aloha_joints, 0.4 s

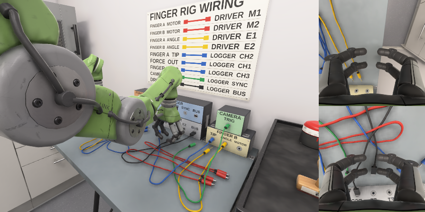R joints -17 15 31 57 132 131 63, 557 -53 25, 0 0 -100, 6 100 0, 20, tips 18 -18 131, 18 18 131, -18 18 131, -18 -18 130. L joints 16 -17 66 60 125 141 18, 465 311 60, 0 0 -100, 1 100 0, 21, tips 18 18 131, 18 -19 130, -18 -18 131, -18 18 131. Torso joints 722. Base. Camera 86 -402 370, 73 61 -32, 65 -76 1
[0.285, -0.304, 1.159, 1.055, 2.183, 2.464, 0.322, 0.17, 0.018, 0.018, 0.131, 0.018, -0.019, 0.130, -0.018, -0.018, 0.131, -0.018, 0.018, 0.131, -0.294, 0.270, 0.548, 1.000, 2.308, 2.290, 1.092, 0.16, 0.018, -0.018, 0.131, 0.018, 0.018, 0.131, -0.018, 0.018, 0.131, -0.018, -0.018, 0.130, 0.722, 0.000, 0.000, 0.000]

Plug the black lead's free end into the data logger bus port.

[0.285, -0.305, 1.159, 1.057, 2.183, 2.464, 0.321, 0.17, 0.018, 0.018, 0.131, 0.018, -0.018, 0.130, -0.018, -0.018, 0.131, -0.018, 0.018, 0.131, -0.294, 0.292, 0.530, 0.990, 2.317, 2.281, 1.129, 0.17, 0.018, -0.019, 0.131, 0.018, 0.019, 0.131, -0.018, 0.020, 0.131, -0.018, -0.019, 0.130, 0.722, 0.000, 0.000, 0.000]
